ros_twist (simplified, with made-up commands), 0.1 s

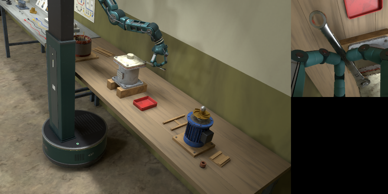R 295 -522 227, -4 1 -100, -70 71 3, 7, tips 0 -7 137, 18 11 137, -6 4 137. Base. Camera -891 -1738 986, 59 63 -51, 78 -62 13

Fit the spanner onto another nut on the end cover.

twist: {linear: {x: 0.021, y: -0.041, z: 0.033}, angular: {x: 0.00, y: 0.00, z: 0.00}}
gripper: {position: 0.000}
thumb: {thumb_x: 0.000, thumb_y: 0.000, thumb_z: 0.000}
index: {index_x: 0.000, index_y: 0.000, index_z: 0.000}
middle: {middle_x: 0.000, middle_y: 0.000, middle_z: 0.000}
cmd_vel: {linear: {x: 0.000, y: 0.000}, angular: {z: 0.00}}
